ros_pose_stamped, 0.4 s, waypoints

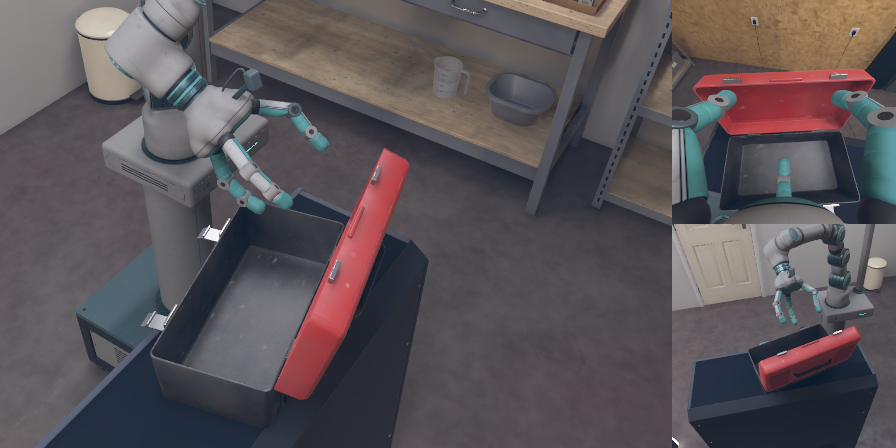R 598 -382 364, 78 15 -61, -14 -91 -40, 143, tips 0 -82 179, 70 41 179, -70 40 179. Camera 1080 -1106 1113, -34 64 -69, 85 52 5
pose: {position: {x: 0.5978, y: -0.3822, z: 0.3638}, orientation: {x: -0.884, y: 0.151, z: -0.416, w: 0.153}}
gripper: {position: 0.1432}
thumb: {thumb_x: 0.0000, thumb_y: -0.0816, thumb_z: 0.1790}
index: {index_x: 0.0704, index_y: 0.0409, index_z: 0.1791}
middle: {middle_x: -0.0704, middle_y: 0.0404, middle_z: 0.1791}

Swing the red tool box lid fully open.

pose: {position: {x: 0.5782, y: -0.3870, z: 0.3670}, orientation: {x: -0.886, y: 0.150, z: -0.411, w: 0.154}}
gripper: {position: 0.1534}
thumb: {thumb_x: 0.0000, thumb_y: -0.0863, thumb_z: 0.1789}
index: {index_x: 0.0746, index_y: 0.0432, index_z: 0.1790}
middle: {middle_x: -0.0745, middle_y: 0.0426, middle_z: 0.1790}
